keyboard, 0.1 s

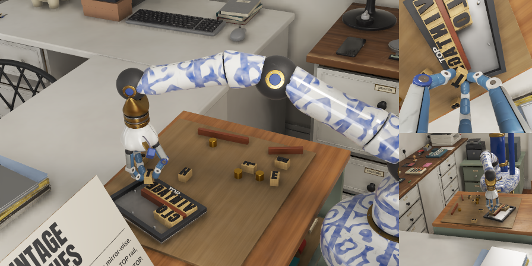R -182 908 1239, 0 100 0, -99 0 12, 19, tips 0 -29 147, 10 5 147, -11 5 147. Base. Camera 988, -2 54 84, 100 5 0

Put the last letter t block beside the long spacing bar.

> r4 s3 e2 x15
